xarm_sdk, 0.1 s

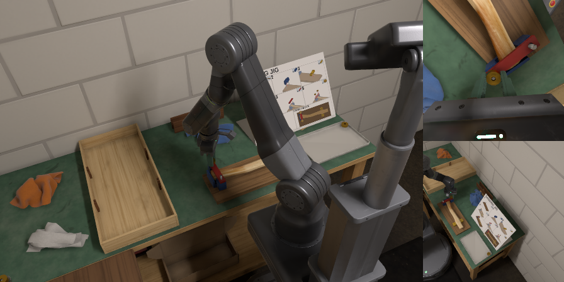R 448 145 91, 0 0 -100, -83 56 0, 27. Base. Camera -489 429 1050, 72 -22 -66, -36 -93 -7
arm.set_servo_cartesian([448.4, 145.1, 90.7, 180.0, -0.1, -123.8])
arm.set_gripper_position(208)
base.move(0.0, 0.0, 0.0)

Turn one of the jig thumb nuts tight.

arm.set_servo_cartesian([448.4, 145.2, 90.4, 180.0, 0.3, -138.3])
arm.set_gripper_position(0)
base.move(0.1, 0.1, 0.0)
